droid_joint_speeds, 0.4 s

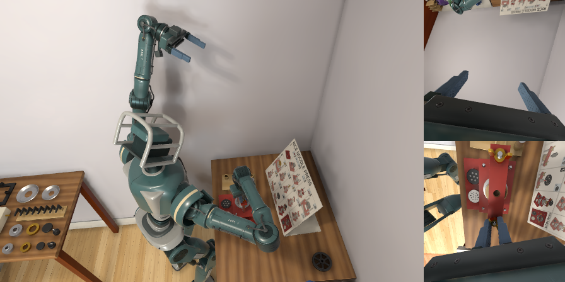R joints 117 73 -114 140 -83 86 -3, 296 -258 1004, 0 0 -100, 93 -38 1, 15. L joints 165 -12 127 23 114 106 156, 346 19 1669, 33 -86 -39, 91 40 -10, 110. Torso joints 414. Base. Camera -203 -772 2212, 39 55 -73, 74 -66 -10

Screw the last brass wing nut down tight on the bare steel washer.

[0.02, -0.01, -0.03, 0.00, 0.00, -0.01, 1.70, 1.00, 0.01, -0.01, 0.00, 0.03, 0.00, 0.01, -0.01, 0.00, 0.001, 0.000, 0.000, 0.000]
